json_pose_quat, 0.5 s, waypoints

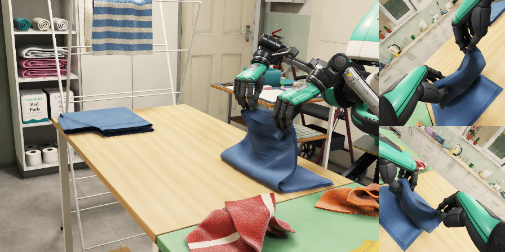R 643 -91 167, 8 14 -99, 96 26 11, 0, tips 19 52 120, 25 60 127, 4 51 123, -12 51 122, -28 53 109. L 635 52 142, 7 -11 -99, -94 32 -10, 1, tips 23 -43 122, 30 -62 127, 4 -58 126, -13 -51 121, -27 -53 109. Base. Camera 1452 899 478, -49 -82 -29, -86 50 3
{"right": {"position": [0.643, -0.091, 0.167], "rotation": [0.012, -0.603, -0.794, -0.079], "gripper": 0.000, "thumb": [0.019, 0.052, 0.120], "index": [0.025, 0.060, 0.127], "middle": [0.004, 0.051, 0.123], "ring": [-0.012, 0.051, 0.122], "little": [-0.028, 0.053, 0.109]}, "left": {"position": [0.635, 0.052, 0.142], "rotation": [0.004, 0.580, -0.812, 0.067], "gripper": 0.001, "thumb": [0.023, -0.043, 0.122], "index": [0.030, -0.062, 0.127], "middle": [0.004, -0.058, 0.126], "ring": [-0.013, -0.051, 0.121], "little": [-0.027, -0.053, 0.109]}, "base": [0.000, 0.000, 0.000]}

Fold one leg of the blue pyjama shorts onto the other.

{"right": {"position": [0.608, -0.092, 0.142], "rotation": [-0.005, -0.601, -0.793, -0.102], "thumb": [0.020, 0.075, 0.105], "index": [0.019, 0.036, 0.117], "middle": [0.005, 0.048, 0.121], "ring": [-0.013, 0.051, 0.122]}, "left": {"position": [0.615, 0.053, 0.119], "rotation": [-0.014, 0.576, -0.812, 0.092], "gripper": 0.000, "thumb": [0.021, -0.074, 0.105], "index": [0.020, -0.038, 0.117], "middle": [0.005, -0.047, 0.120]}}
